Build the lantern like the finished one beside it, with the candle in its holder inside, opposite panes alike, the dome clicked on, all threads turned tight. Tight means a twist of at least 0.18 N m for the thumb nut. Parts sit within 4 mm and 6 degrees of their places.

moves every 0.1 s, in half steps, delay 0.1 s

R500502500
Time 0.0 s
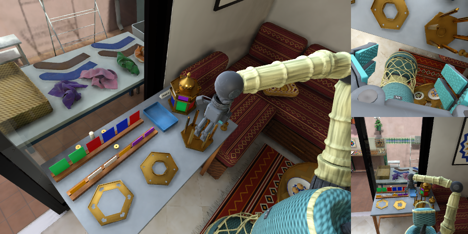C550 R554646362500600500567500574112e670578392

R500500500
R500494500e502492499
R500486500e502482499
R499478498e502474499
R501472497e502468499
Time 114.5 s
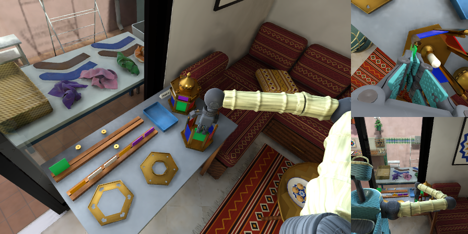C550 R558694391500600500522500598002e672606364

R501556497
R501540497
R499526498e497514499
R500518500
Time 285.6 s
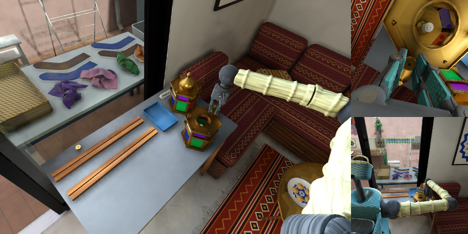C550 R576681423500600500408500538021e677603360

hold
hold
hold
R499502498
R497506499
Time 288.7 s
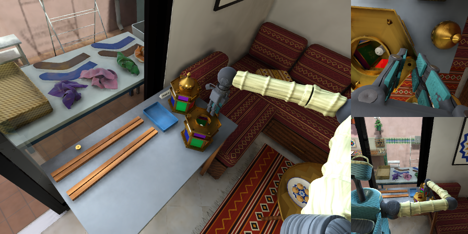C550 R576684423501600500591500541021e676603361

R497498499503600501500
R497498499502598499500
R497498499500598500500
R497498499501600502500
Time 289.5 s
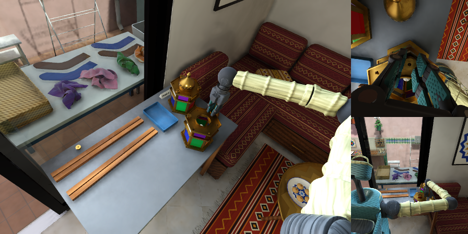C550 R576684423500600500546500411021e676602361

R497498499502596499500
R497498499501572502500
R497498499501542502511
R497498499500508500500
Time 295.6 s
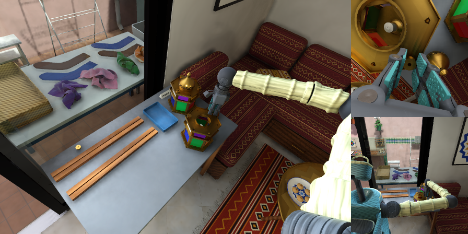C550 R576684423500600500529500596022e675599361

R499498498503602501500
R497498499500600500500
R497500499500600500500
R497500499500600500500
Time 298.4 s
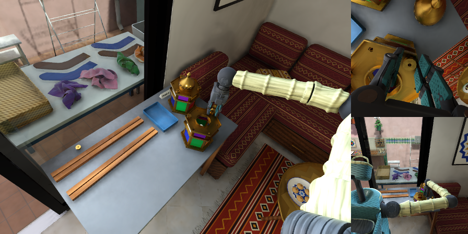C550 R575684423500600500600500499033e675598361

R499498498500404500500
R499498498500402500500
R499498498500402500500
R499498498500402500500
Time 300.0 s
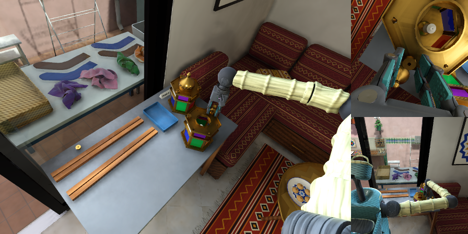C550 R575684423500600500401500513033e675598361

R499498498500402500500
R499498498500402500500
R499498498500412500500
R499500498500438500500
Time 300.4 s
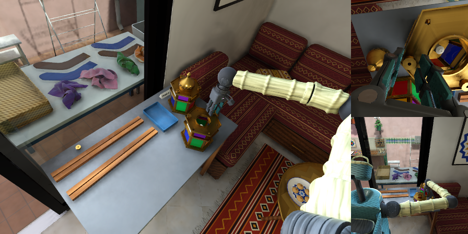C550 R575684423500600500418500442033e675599361

R499498498500466500500
R499498498500486500500
hold
hold
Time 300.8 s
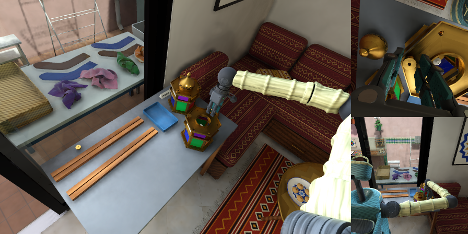C550 R576684423500600500434500425033e675598361

R499498498500502500486
hold
R499498498502500499500
hold
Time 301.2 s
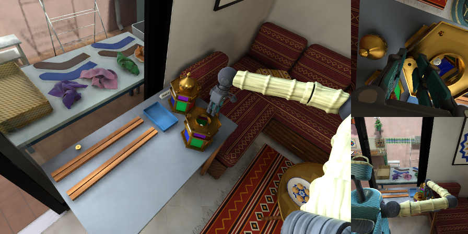C550 R576684423500600500434500425023e675598361

hold
hold
R499498498500542500500
R499498498500584500500
R499498498500598500500
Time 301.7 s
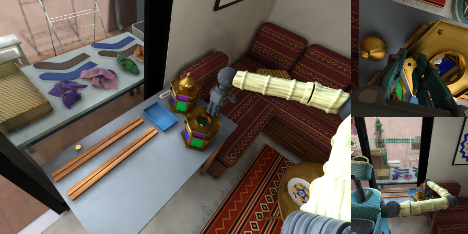C550 R576684423500600500424500435023e675598361

R499498498500600500500
R499498498502600499500e501508502
R499498498502600499500
R499498498500604500500
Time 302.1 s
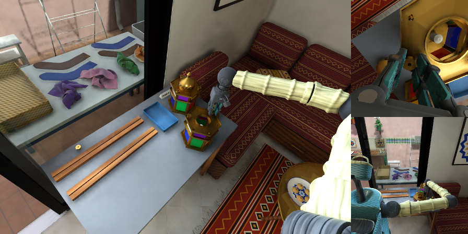C550 R576684423500600500401500513023e675599361

R499498498500602500500
R497498499502600499500
R497498499502600499500
R497498499501600502500
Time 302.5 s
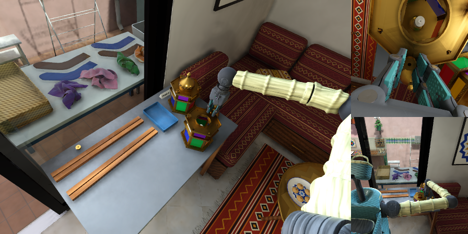C550 R576684423500600500432500573023e675599361

R499498498501600502500
R499498498500600500500
R497498499500600500500
R497498499502598499500
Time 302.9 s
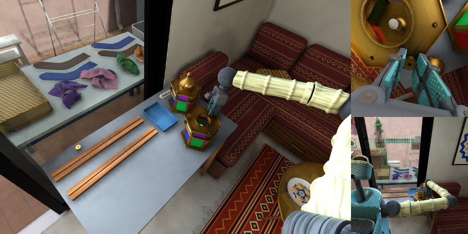C550 R576684423500600500511500599023e675598361

R497498499502598499500
R497498499500600500500
R497498499501600502500e502508499
R497498499503600501500
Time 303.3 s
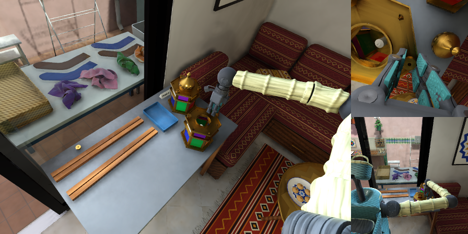C550 R576684423500600500577500564023e675598361

R497498499502600499500
R497498499500600500500
R497498499500600500500
R498498501502600499500
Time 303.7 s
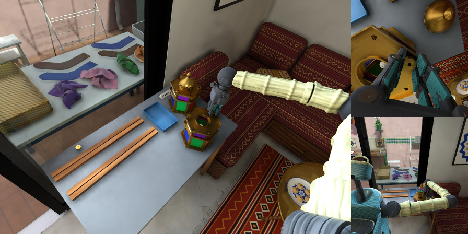C550 R576684423500600500600500502023e675598361

R498498501502600499500
R498498501502600499500
R498498501503600501500
R498498501503600501500e502504499
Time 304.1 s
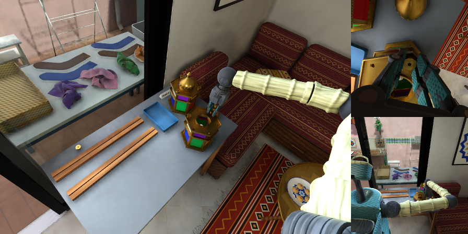C550 R576684423500600500566500425023e675598361

R498498501500600500500
R497498499500600500500
R497498499503580501500
R497498499503550501511
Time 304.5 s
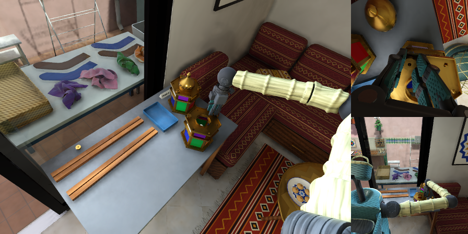C550 R576684423500600500498500400022e675598361

R499498498500518500500
R499500498500490500500
R500500500500458500500
R502500499500424500500
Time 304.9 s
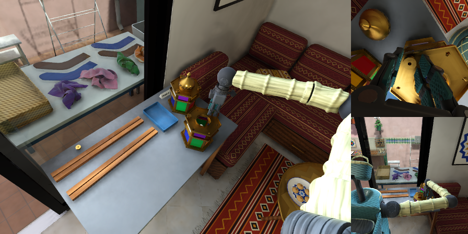C550 R575684423500600500492500400033e675598361

R499498498500406500500e504510499
R499498498500402500500
R499500498500398500500
R499500498500400500500
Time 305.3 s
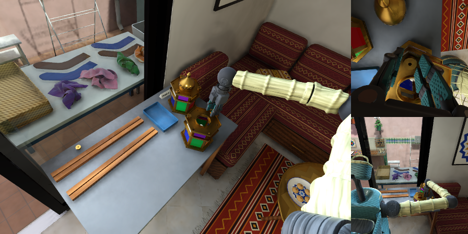C550 R575684423500600500558500419033e675599361

R499498498500402500500
R499498498500402500500
R499498498500402500500
R499498498500402500500
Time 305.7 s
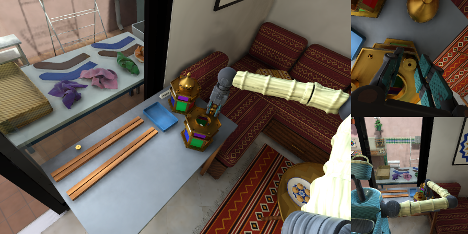C550 R576684423500600500598500481033e675599361

R499498498499402498500
R499500498499402498500
R497498499500402500500
R499498498500402500500
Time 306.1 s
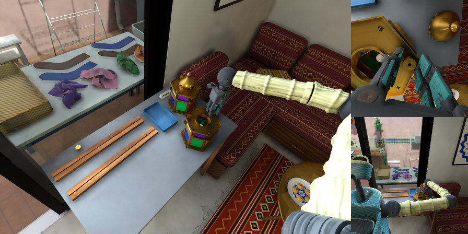C550 R575684423500600500584500554033e675598361

R499498498500402500500
R499498498500402500500e502506499
R499498498500404500500
R502500499500404500500
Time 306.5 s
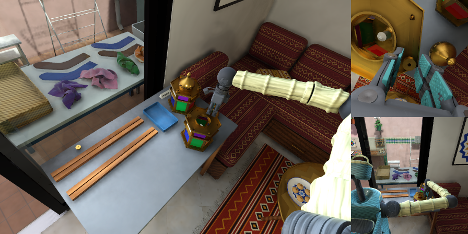C550 R575684423500600500525500597033e675599361

R500500500500402500500
R499500498500402500500
R497498499500402500500
R499498498500402500500
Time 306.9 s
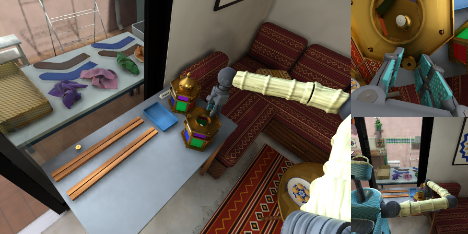C550 R576684423500600500452500588033e675598361

R499498498500402500500
R499498498500402500500e500504500
R499498498500402500500
R501500497500402500500
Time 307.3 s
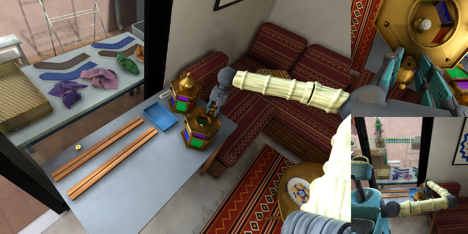C550 R575684423500600500405500531033e675599361

R499498498500402500500
R499498498500402500500
R499498498500402500500
R499498498500410500500
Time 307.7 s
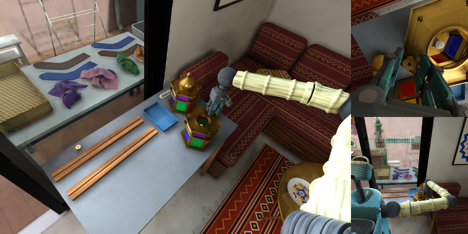C550 R576684423500600500410500457033e675598361

R499498498500438500500
R499500498500466500500
hold
hold
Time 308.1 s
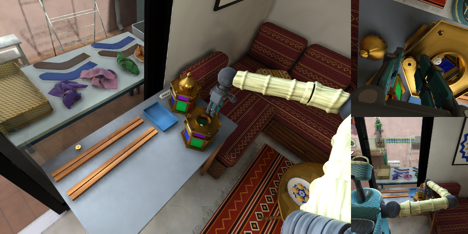C550 R575684423500600500433500425033e675598361

R500498500500500500486
hold
hold
hold
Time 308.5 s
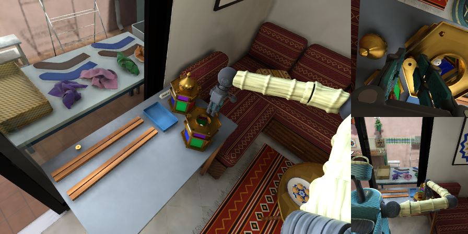C550 R576684423500600500434500425023e675598361

hold
hold
R499498498502542499500e501508502
R499498498502586499500
R499498498500604500500
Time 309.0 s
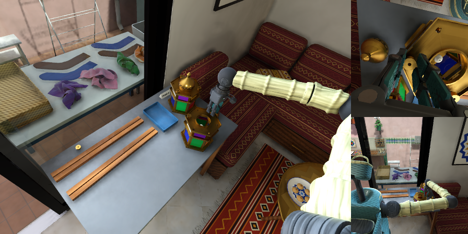C550 R576684423500600500414500449023e675599361

R499498498500600500500
R497498499500600500500
R497498499502600499500
R499498498502600499500
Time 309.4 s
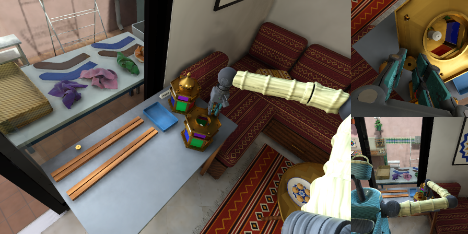C550 R576684423500600500403500523023e675598361

R499498498500600500500
R499498498500600500500
R497498499500600500500
R497498499500600500500e500504500
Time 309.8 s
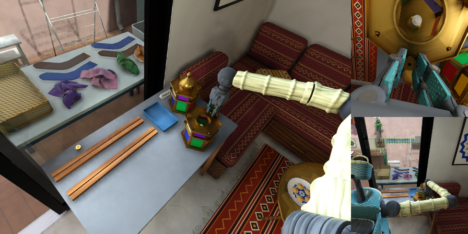C550 R576684423500600500447500585023e675598361

R497498499500600500500
R497498499502600499500
R497498499502600499500
R497498499500600500500
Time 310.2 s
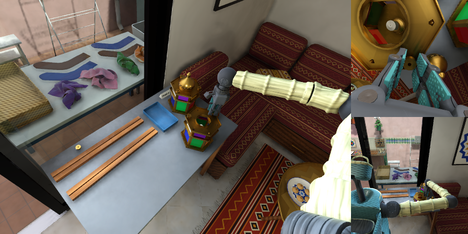C550 R576684423500600500520500598023e675598361

R497498499501600502500
R497498499503600501500
R497498499502600499500
R497498499500600500500e501508502
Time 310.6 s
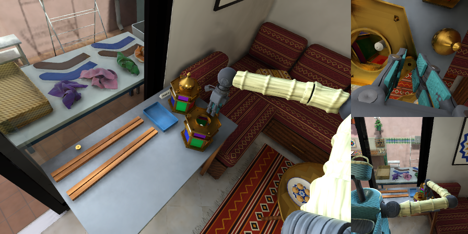C550 R576684423500600500583500556023e675598361

R497498499500600500500
R497498499502604499500
R497498499502602499500
R497498499502600499500
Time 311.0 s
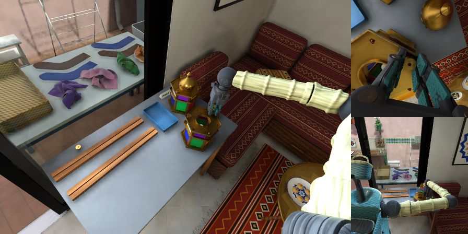C550 R576684423500600500598500482023e675599361

R497498499500600500500
R497498499501600502500
R499498498503600501500
R499498498502600499500
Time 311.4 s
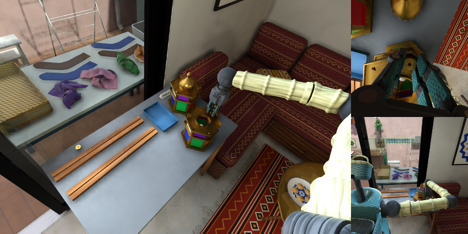C550 R575684423500600500559500419023e675598361

R499498498500600500500
R497498499501600502500
R499498498500582500500
R499498498500550500510
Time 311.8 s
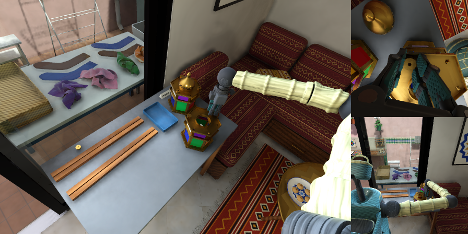C550 R575684423500600500491500400023e675598361

hold
R499498498500490500500
R499500498500456500500e502508499
R499500498500424500500
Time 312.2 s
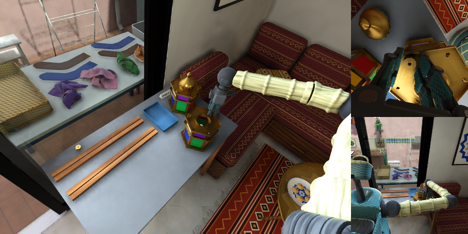C550 R575684423500600500498500400033e675598361

R500500500500408500500
R500498500500402500500
R499498498500402500500
R498498497500402500500
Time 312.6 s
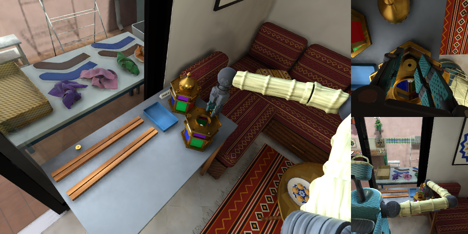C550 R576685423500600500558500418033e675599361

R498498497500402500500
R499498498500402500500
R500498500500402500500
R499500498500402500500
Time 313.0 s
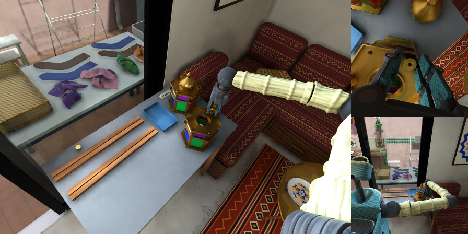C550 R576684423500600500599500490033e675598361

R499500498500402500500e500504500
R499498498500402500500
R499498498500402500500
R499498498500402500500
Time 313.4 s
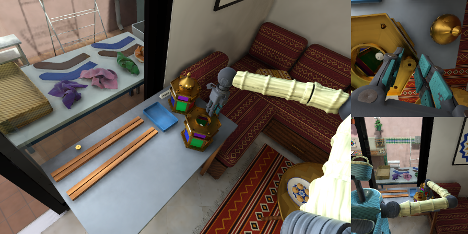C550 R576684423500600500580500561033e675598361

R499498498500402500500
R499498498502402499500
R500498500502402499500
R499498498500402500500e501508502
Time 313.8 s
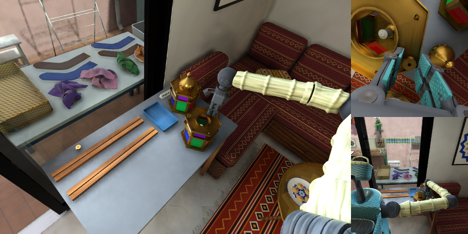C550 R576684423500600501516499599033e675598361

R499500498500402500500
R499502498499398498500
R499500498499400498500
R497496499500402500500
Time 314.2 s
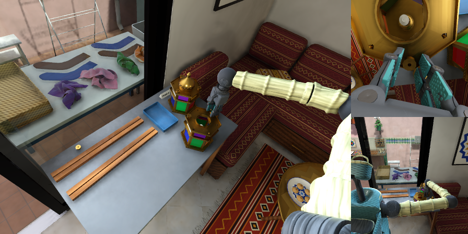C550 R575684423500600500444500583033e675598361

R499498498500402500500
R501498497500402500500
R499500498500402500500
R500500500500402500500
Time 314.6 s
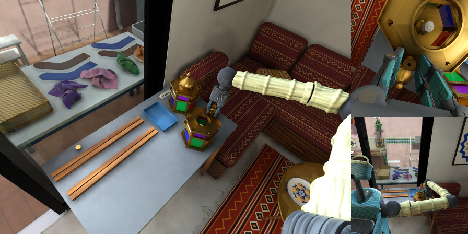C550 R575685423500600501403500522033e675598361

R500498500500402500500
R499498498500402500500
R498498497500402500500e500506500
R499498498499412498500
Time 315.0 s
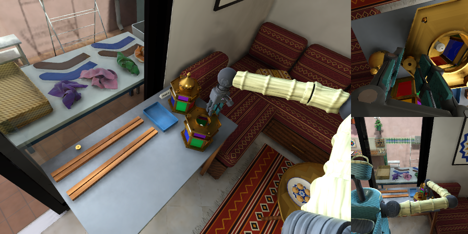C550 R575684423500600501414500449033e675598361

R500500500499438498500
R499498498500466500500
R499498498500486500500
R499498498
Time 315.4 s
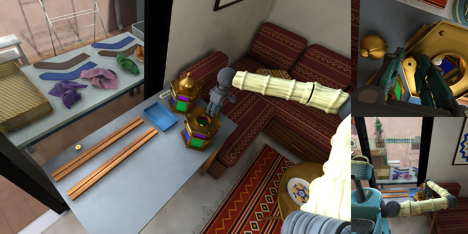C550 R576684423500600501434501425033e675598361

hold
R499500498500502500467
hold
R499498498500500500500
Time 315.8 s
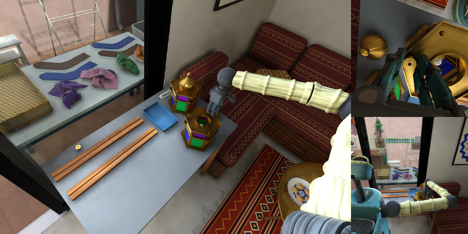C550 R576684423500600500433501425021e675598361

hold
hold
hold
R499498498500544500500
R499498498500588500500
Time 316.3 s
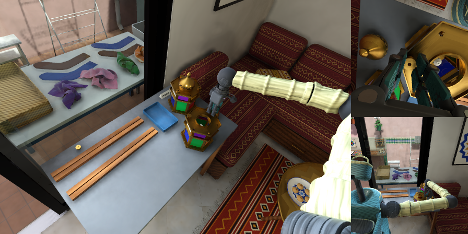C550 R576684423500600500424501435021e675598361

R499498498500600500500
R499498498501600502500
R499498498501602502500
R499498498500602500500e502504499
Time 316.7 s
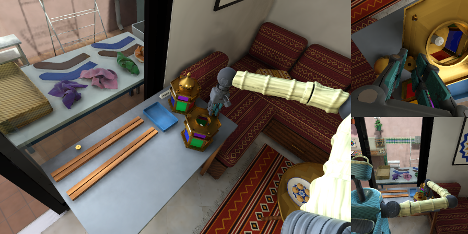C550 R576685423500600500400500507021e675598361

R497498499500602500500
R497498499502602499500
R499498498502602499500
R499498498502602499500
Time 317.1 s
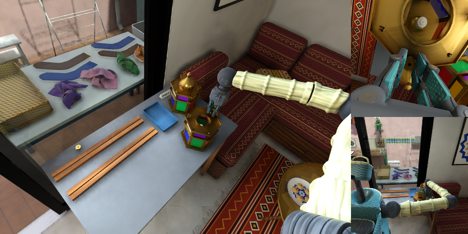C550 R576685423500600500434500575020e675598361

R499498498502602499500
R497498499500602500500
R497498499501602502500e502504499
R497498499503602501500
